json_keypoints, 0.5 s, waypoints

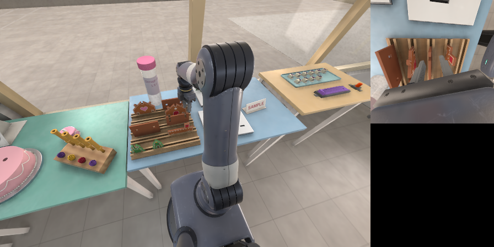R 503 3 147, -10 -3 -99, -94 -31 11, 38. Base. Head -14 53. Camera 13 136 668, 58 -15 -80, -24 -97 0
{"arm": {"points": [515.1, 6.5, 266.2, 530.2, 11.8, 143.8, 475.7, -6.1, 149.9]}, "base": [0.0, 0.0, 0.000], "head": [-0.243, 0.924]}

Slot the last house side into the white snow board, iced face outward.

{"arm": {"points": [527.0, 65.2, 260.6, 540.1, 66.1, 137.9, 483.0, 65.1, 145.3]}, "base": [0.0, 0.1, 0.000]}
